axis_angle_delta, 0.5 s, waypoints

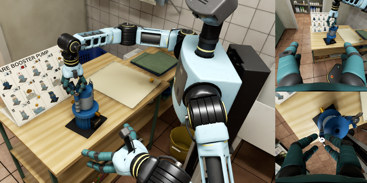R 552 -61 1043, 0 -1 -100, -86 -51 0, 15, tips 19 -16 131, 19 16 131, -19 18 132, -19 -16 131. L 339 335 1182, 59 -68 -43, -73 -68 8, 112, tips 19 66 131, 19 -66 131, -19 -66 131, -19 66 131. Base. Camera 287 711 1670, -2 -78 -62, -100 -4 8

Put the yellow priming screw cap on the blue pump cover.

right position: 0.0 -0.1 1.6; rotation: 0.76 0.19 0.63 0.4; gripper: 1.6; thumb: 0.0 0.0 0.0; index: 0.0 0.0 0.0; middle: 0.0 -0.2 -0.1; ring: 0.0 0.0 0.0
left position: 0.0 0.0 0.0; rotation: 0.87 -0.49 0.03 0.1
base: 0.0 0.0 0.0
